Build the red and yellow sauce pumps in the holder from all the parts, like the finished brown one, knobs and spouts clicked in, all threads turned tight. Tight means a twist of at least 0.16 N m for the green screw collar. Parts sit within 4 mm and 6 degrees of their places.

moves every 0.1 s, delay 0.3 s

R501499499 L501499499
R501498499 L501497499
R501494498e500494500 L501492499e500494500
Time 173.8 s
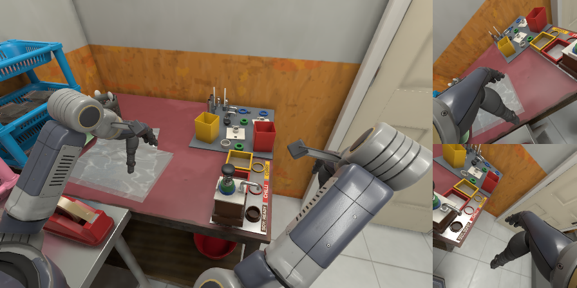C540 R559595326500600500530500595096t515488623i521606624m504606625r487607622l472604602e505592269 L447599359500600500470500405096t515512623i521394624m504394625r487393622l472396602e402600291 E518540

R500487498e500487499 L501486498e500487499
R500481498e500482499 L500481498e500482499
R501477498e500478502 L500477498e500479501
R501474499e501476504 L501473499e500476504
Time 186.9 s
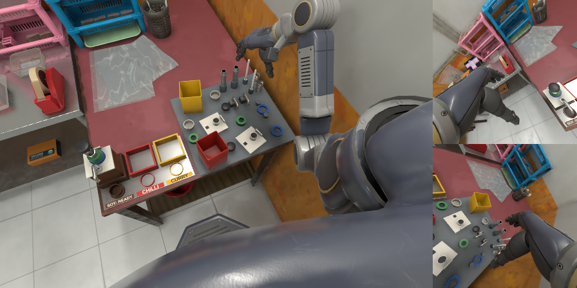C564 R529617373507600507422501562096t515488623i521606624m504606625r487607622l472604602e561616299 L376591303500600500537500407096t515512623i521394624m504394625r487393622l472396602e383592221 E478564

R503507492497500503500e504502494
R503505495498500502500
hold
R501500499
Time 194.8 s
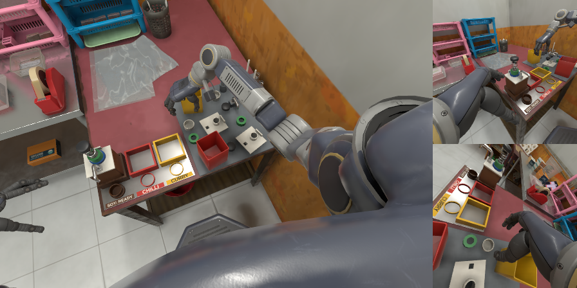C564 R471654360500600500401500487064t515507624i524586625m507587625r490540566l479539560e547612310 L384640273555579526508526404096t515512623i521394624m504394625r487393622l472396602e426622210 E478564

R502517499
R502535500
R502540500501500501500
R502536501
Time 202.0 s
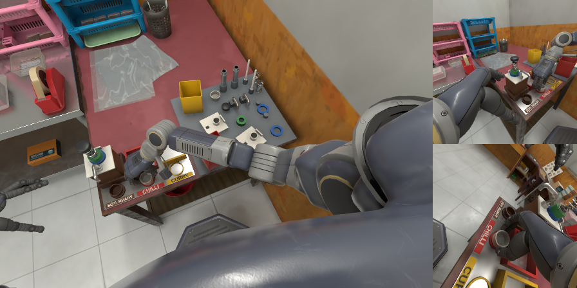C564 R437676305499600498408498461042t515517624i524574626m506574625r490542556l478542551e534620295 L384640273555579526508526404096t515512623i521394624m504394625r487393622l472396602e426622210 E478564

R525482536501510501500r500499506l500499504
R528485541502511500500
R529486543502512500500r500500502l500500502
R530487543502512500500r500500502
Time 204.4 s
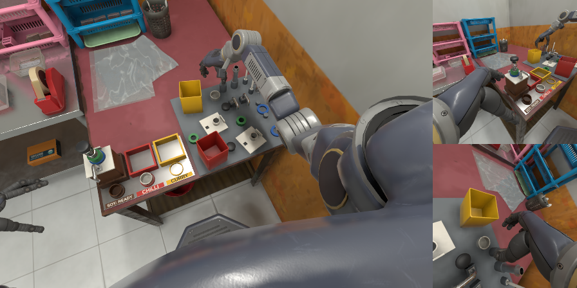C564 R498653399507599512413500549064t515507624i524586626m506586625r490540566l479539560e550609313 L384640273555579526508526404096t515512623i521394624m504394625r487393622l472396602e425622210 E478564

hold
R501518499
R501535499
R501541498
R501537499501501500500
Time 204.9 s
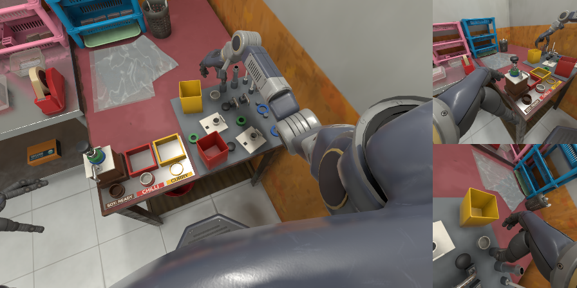C564 R498654399507599512413500550064t515507624i524586626m506587625r490540566l479539560e550610312 L384640273555579526508526404096t515512623i521394624m504394625r487393622l472396602e425622210 E478564

R501523499
hold
R501500499
hold
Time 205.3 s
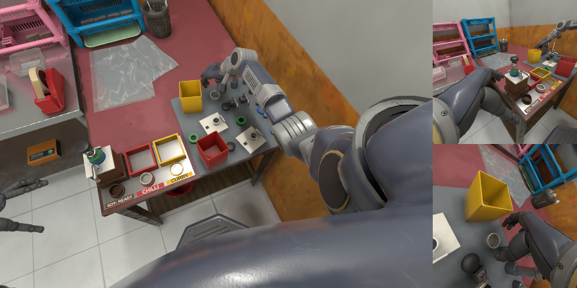C564 R498670399507599512413500550064t515507624i524586626m506587625r490540566l479539560e548611311 L384640273555579526508526404096t515512623i521394624m504394625r487393622l472396602e425622210 E478564

hold
hold
R501506498t500505500i500495500m500495500
R502512498499500500500
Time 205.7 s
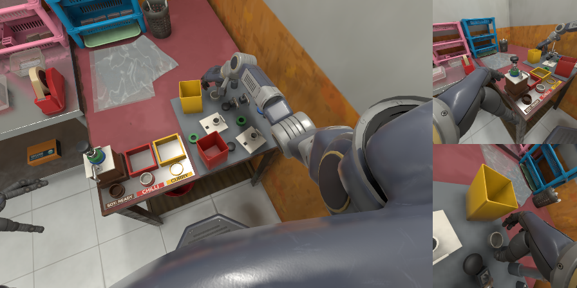C564 R498672399507599513413500550064t515507624i524586626m506587625r490540566l479539560e548611311 L384640273555579526508526404096t515512623i521394624m504394625r487393622l472396602e425622210 E478564

R502513498m500495500
R501511499t500504500i500495500m500495500
R500508499t500504500i500495500m500495500
R500504500t500504500i500495500m500495500
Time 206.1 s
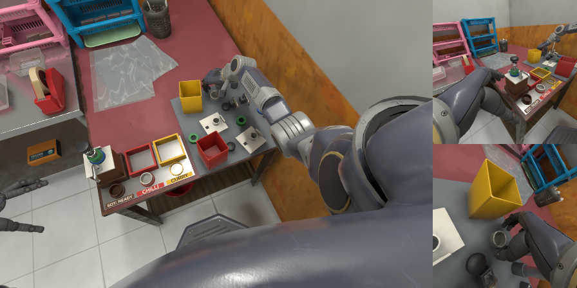C564 R498676398507599512413500550056t515511624i524582626m506582625r490540566l479539560e547611311 L384640273555579526508526404096t515512623i521394624m504394625r487393622l472396602e425622210 E478564

Rt500504500i500495500m500495500
R501499499t500504500i500495500m501495500
Rt500504500i500494500m501495500
Rt500504500i500494500m500495500
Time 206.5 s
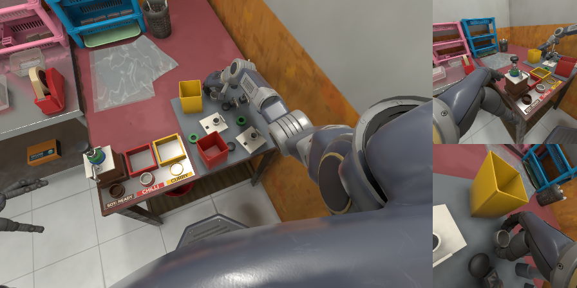C564 R498679398507599511413500550047t515515624i524577626m506577625r490540566l479539560e546610312 L384640273555579526508526404096t515512623i521394624m504394625r487393622l472396602e425622210 E478564

Rt500499500i500494500m500494500
Rt500503499i500499499m500499499
Rt501509499i499498499m500498499r500500498l500501498
Rt501515498i499498499m500498498r500500497l500500497
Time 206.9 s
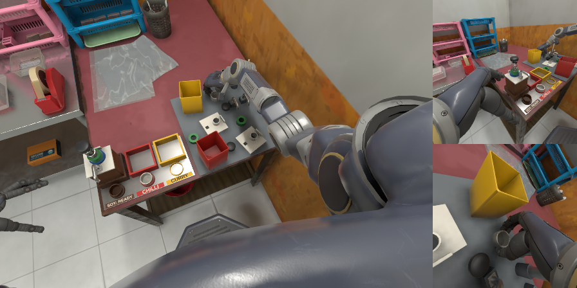C564 R498679398507599512413500550039t515517625i524571626m506572626r490540566l479539560e546610312 L384640273555579526508526404096t515512623i521394624m504394625r487393622l472396602e425622210 E478564

Ri499495499m500495498
R501498499i499493499m500494498r500500497l501500497
R501492499m500493498r500500497
R501484499l501501498
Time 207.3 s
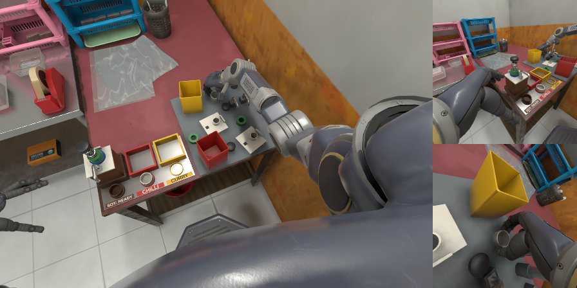C564 R498679398507599512413500550037t515519624i524571625m506572625r490540564l479539558e546610312 L384640273555579526508526404096t515512623i521394624m504394625r487393622l472396602e425622210 E478564

R501473499r500500497l500500498
R500463499500499500500e510499501
R499455496500498500500r499500497l500500498e510498502
R497452491500497500500e507498500
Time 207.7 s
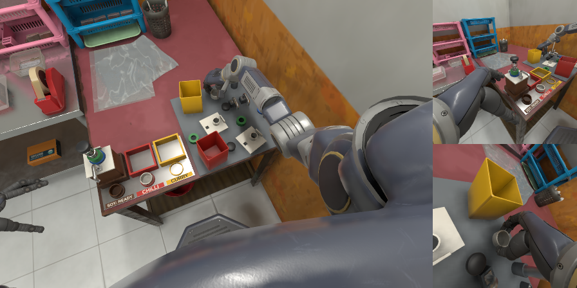C564 R498672398507599512413500550036t515519624i524570625m507571625r491540561l479540555e548611311 L384640273555579526508526404096t515512623i521394624m504394625r487393622l472396602e425622210 E478564

R492458480500494500500e506502496
R488466469499491500500m499494499r500501498l500501499
R484473461499488500500
R482481456500486500500
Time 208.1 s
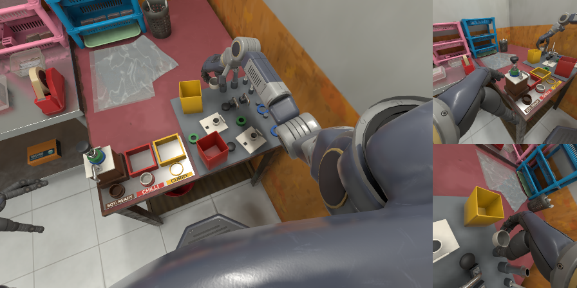C564 R496653394506599513411500545036t515519624i524570625m507571625r490540558l479540553e552612309 L384640273555579526508526404096t515512623i521394624m504394625r487393622l472396602e425622210 E478564

R480492452499485500500r500502499l500501499
R479502451499485500500
R479508451499485500500
R480510451499484500500
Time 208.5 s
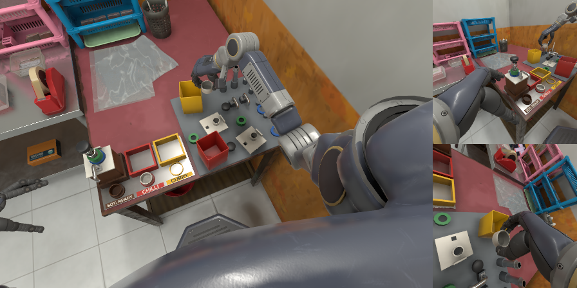C564 R490644378504599514405500530036t515519624i524570625m506571625r490541557l478541552e553615305 L384640273555579526508526404096t515512623i521394624m504394625r487393622l472396602e425622210 E478564

R481511451500484500500
R480511452500485500500
R480511452499485500500
R481511452499485500500
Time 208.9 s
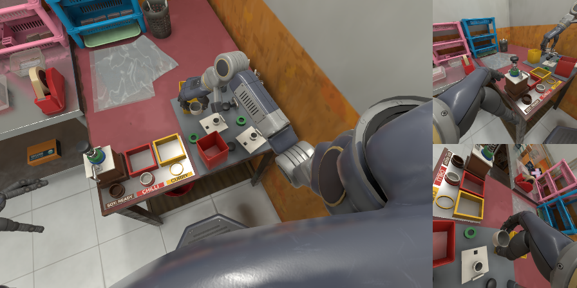C564 R480648357502599514400501506036t515519624i524570625m506571625r490543556l478541551e552620295 L384640273555579526508526404096t515512623i521394624m504394625r487393622l472396602e425622210 E478564

R482514453500485501500
R482517454500486501500
R483521458499487500500
R485525463499488500500
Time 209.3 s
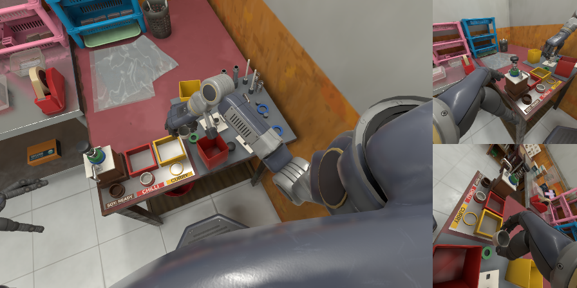C564 R471653335498599514401501483036t515519624i524570625m506571625r490543556l478541551e550624286 L384640273555579526508526404096t515512623i521394624m504394625r487393622l472396602e425622210 E478564

R490529473500492500500
R494531483500495501500
R498529492
R501523498t500512498
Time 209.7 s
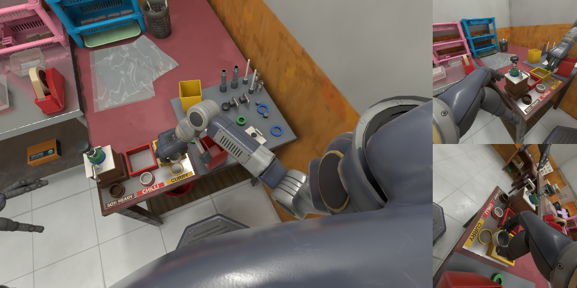C564 R463665317496599513407501464036t515519624i524570625m506571625r490543556l478541551e549626277 L384640273555579526508526404096t515512623i521394624m504394625r487393622l472396602e425622211 E478564

R502513500500500500500
R501504500
hold
R501499499
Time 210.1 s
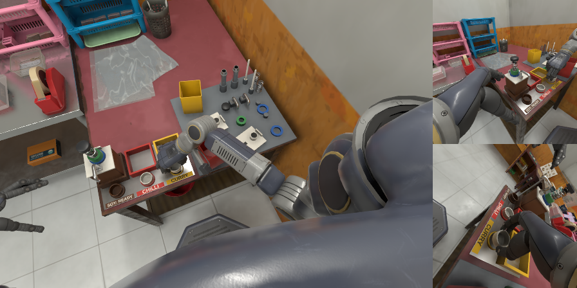C564 R462675315495599512408500462036t515519624i524570625m506571625r490543556l478541551e548626275 L384640273555579526508526404096t515512623i521394624m504394625r487393622l472396602e425622210 E478564

hold
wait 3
R501502500
R501505500
R501505500
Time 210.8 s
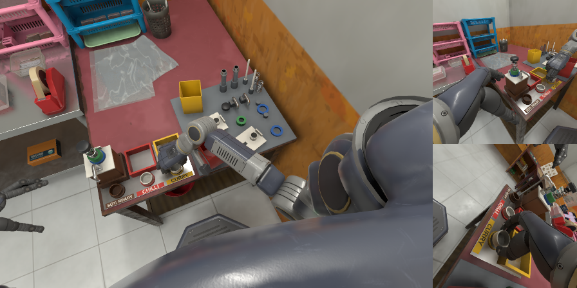C564 R462676315495599513408500461036t514519624i524570625m506571625r490543556l478541551e548626275 L384640273555579526508526404096t515512623i521394624m504394625r487393622l472396602e425622211 E478564

R501504500
R501505500
R501505500499500500500
R501503500
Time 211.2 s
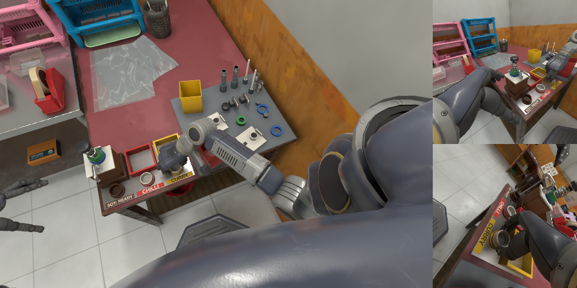C564 R462678315495599512408500461036t514519624i524570625m506571625r490543556l478541551e548626275 L384640273555579526508526404096t515512623i521394624m504394625r487393622l472396602e425622210 E478564

hold
hold
hold
hold
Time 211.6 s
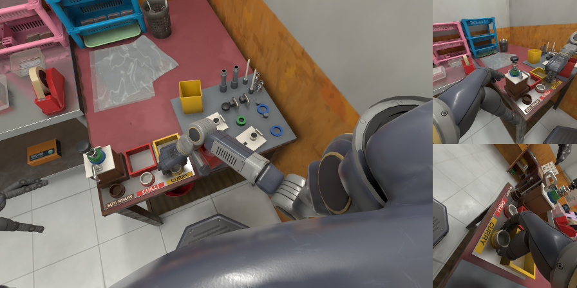C564 R462680315495599512408500461036t514519624i524570625m506571625r490543556l478541551e548626276 L384640273555579526508526404096t515512623i521394624m504394625r487393622l472396602e425622211 E478564

Rt500506499i500497499m500497499
Rt501500500i500500501m500499500
R501499500t500499500i500502500m500502500
R501497500t500497500i500503500m500503500
R502489499t500497500i500504499m500504500
R502479499t500493500i500509500m500509500r500499502l500499501
R504467501499500500500t500486500i500516500m500516500r500497503l501497503e503499507
R508458503499499500500t501479500i500521500m500522500r500498506l501498505
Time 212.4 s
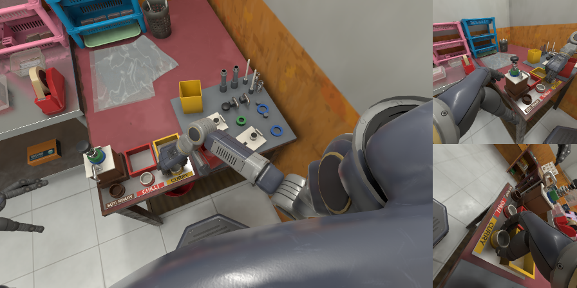C564 R462678315495599512408500461041t514517624i524573626m506574626r490543556l478541551e548626276 L384640273555579526508526404096t515512623i521394624m504394625r487393622l472396602e425622210 E478564

R513454504499498499500t501478499i500521500m500525500r500499504l500499503
R517454506498498499500t501484498i500514499r500500503l500500502
R521462507498497499500i500507499r500500502l500501503
R526473510498496499500i500504498r500500502
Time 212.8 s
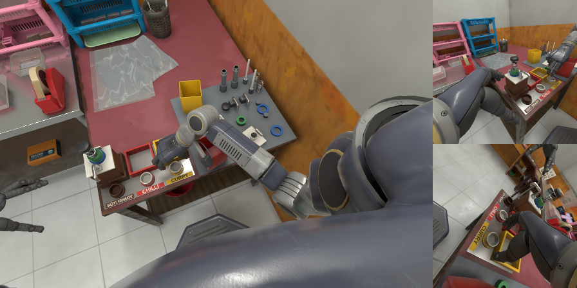C564 R465663316495599511408500461078t515499625i524592626m506593626r490540560l479539555e549626277 L384640273555579526508526404096t515512623i521394624m504394625r487393622l472396602e425622211 E478564

R536484513496495498500r500500502
R544493516496494498500i500506498r500500502l500500502
R544499517496494498500r500500502
R540503516496494498500r500500502
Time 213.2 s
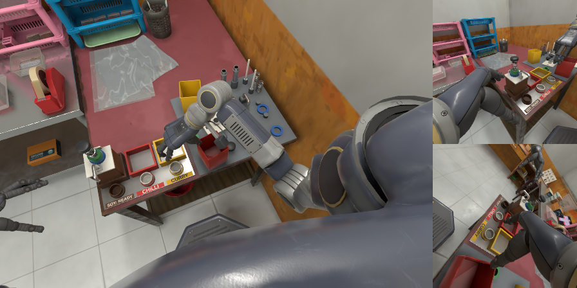C564 R477647321497600506411500455096t515488623i524601626m506606626r490540564l478540558e551624283 L384640273555579526508526404096t515512623i521394624m504394625r487393622l472396602e425622211 E478564

R530508511497496498500
R519511506498498498500l501499500
R510508503
R504503501
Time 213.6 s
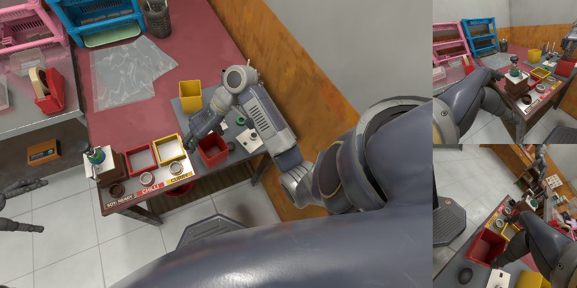C564 R493648327499600501414500449096t515488623i524603625m506606626r490540566l478540559e553624284 L384639273555579526508526404096t515512623i521394624m504394625r487393622l472396602e425622210 E478564

R501501500
hold
hold
hold
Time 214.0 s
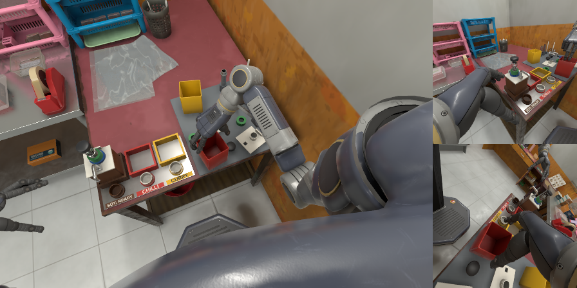C564 R496651328500600500415500448096t515488623i524603625m506606626r490540566l479539559e554624284 L384640273555579526508526404096t515512623i521394624m504394625r487393622l472396602e425622210 E478564

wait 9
R501507499500499500500t500509501i500496500m500496499
R501515498t500510501i500495500m500495499
R501517499t500509501i500497500
R501514499t500507500m501495500
R501509499t500507500i501506498m501494500
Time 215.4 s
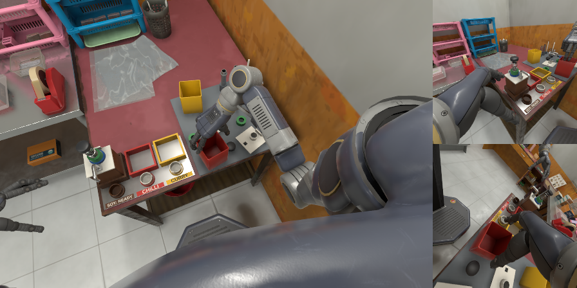C564 R496652328500600500415500447096t515489623i524603625m506606626r490540566l479539559e554624284 L384640273555579526508526404096t515512623i521394624m504394625r487393622l472396602e425622210 E478564

R501505500t500502500i501507498m500494500
Rm500494500
R501502499i500504499m500494501
Rt500508501i500501500m500498501
